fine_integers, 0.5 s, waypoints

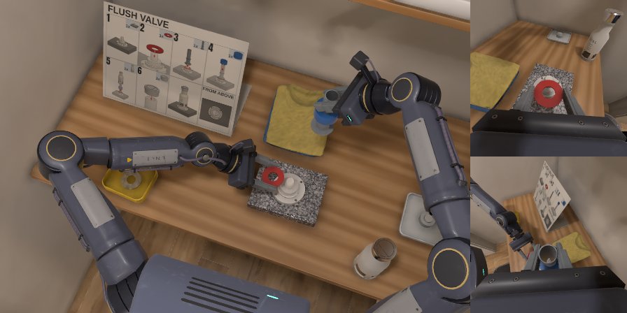R 555 -25 395, 18 67 -72, 96 -26 0, 29. L 466 49 115, 21 -77 -60, -96 -27 0, 57. Camera -38 -40 1310, 40 15 -91, 34 -94 -1
55541,-2536,39528,-20306,-15498,-8175,2936,46624,4904,11459,19174,-14585,9542,5667

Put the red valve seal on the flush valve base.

55550,-2563,39537,-20305,-15499,-8181,22,47248,2873,11299,19172,-14582,9543,5187
